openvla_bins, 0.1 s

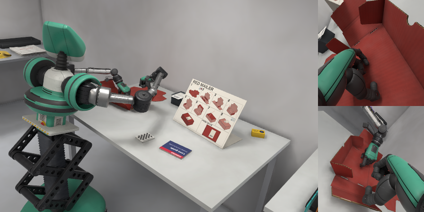R -108 -105 1911, -22 80 56, -67 -54 50, 7, tips 16 20 107, 22 41 73, 6 44 74, -10 41 66, -21 39 60. L -265 -39 2100, -6 90 43, -83 -28 48, 30, tips 16 -16 107, 16 -77 107, 6 -44 74, -10 -40 66, -21 -39 60. Base. Camera 858, 6 -91 -42

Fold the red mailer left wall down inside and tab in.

132 126 139 127 133 119 44 128 128 128 127 130 129 128 128 128 128 128 128 128 128 128 128 128 128 128 128 128 93 128 128 128 128 128 128 128 128 128 128 128 128 128 128 128 128 128 128
